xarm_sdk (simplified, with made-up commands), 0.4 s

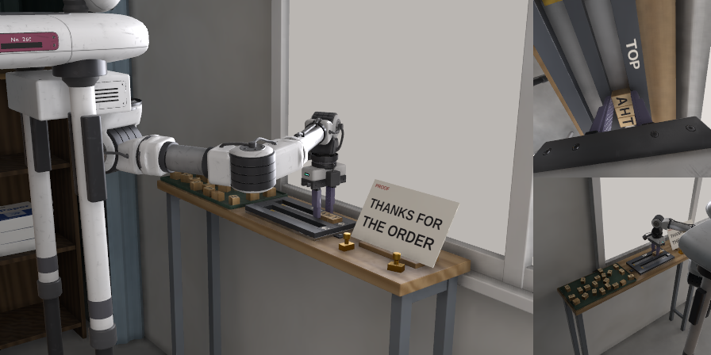R 720 -177 36, 0 0 -100, 100 0 0, 31. Base. Camera -407 -1441 564, 58 77 -25, 80 -60 0
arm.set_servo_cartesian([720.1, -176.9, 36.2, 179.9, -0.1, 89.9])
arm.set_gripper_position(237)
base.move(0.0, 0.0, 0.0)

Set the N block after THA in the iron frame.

arm.set_servo_cartesian([720.3, -177.0, 37.8, 179.9, 0.0, 89.9])
arm.set_gripper_position(322)
